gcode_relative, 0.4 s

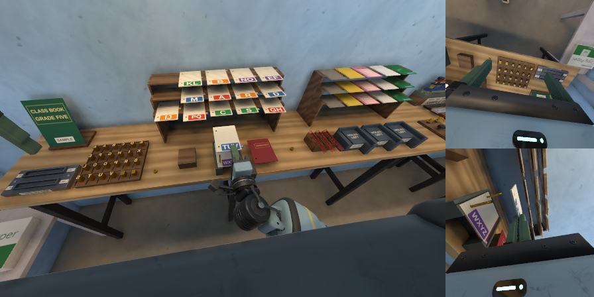R 475 -93 991, 100 2 -1, 1 0 100, 1. L 383 368 1172, 0 0 -100, 0 100 0, 110. Base. Head -8 49. Camera 158 -11 1372, 65 -9 -76, -14 -99 0

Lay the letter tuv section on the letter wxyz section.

T1 G91 G1 X-3.6 Y-0.8 Z-27.0 A0.0 B0.0 C0.0 S0.0
